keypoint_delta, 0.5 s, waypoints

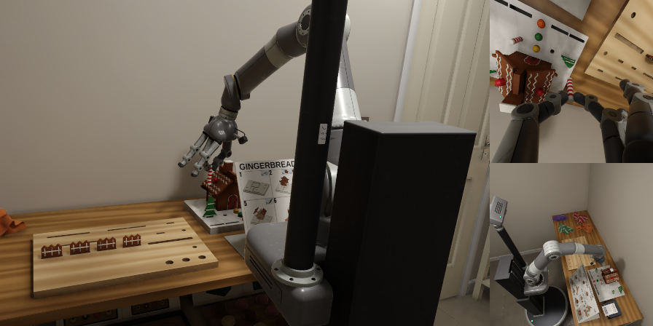R -86 386 1355, -25 96 11, -66 -9 -74, 7, tips 0 -18 176, 30 95 176, 0 13 177, -30 102 174. Base. Camera 594, 2 26 96, 100 -7 0

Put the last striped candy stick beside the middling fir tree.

R558578512496499496504500508t500507498i500500500m500490496r500506495 B500500500
